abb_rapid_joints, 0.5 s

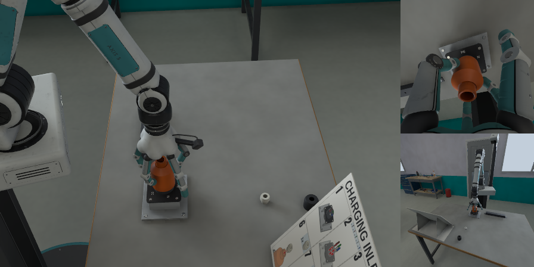R joints 15 13 141 0 26 160, 379 -83 109, 0 0 -100, -100 -8 0, 60, tips 0 -37 147, 90 -29 145, 22 31 147, -23 31 147, -89 -29 145. Torso joints 705. Base. Camera 262 -932 1035, 18 70 -69, 96 -28 -3
MoveAbsJ [14.8,13.1,141.1,0.2,26.0,160.4], vmax, fine, tool0;
g_MoveTo 59.5;
Set_thumb [0.0,-37.2,146.8];
Set_index [89.5,-28.6,145.2];
Set_middle [21.8,30.7,146.9];
Set_ring [-22.9,30.9,147.2];
Set_little [-89.0,-29.1,145.3];
Set_torso [705.4];
Set_base [0.0,0.0,0.0];

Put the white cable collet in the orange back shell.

MoveAbsJ [14.8,11.2,141.1,0.2,27.8,160.4], vmax, fine, tool0;
g_MoveTo 67.9;
Set_thumb [0.0,-41.4,146.8];
Set_index [110.8,-35.8,130.8];
Set_middle [24.2,34.4,146.8];
Set_ring [-24.4,33.5,147.2];
Set_little [-106.9,-34.6,134.5];
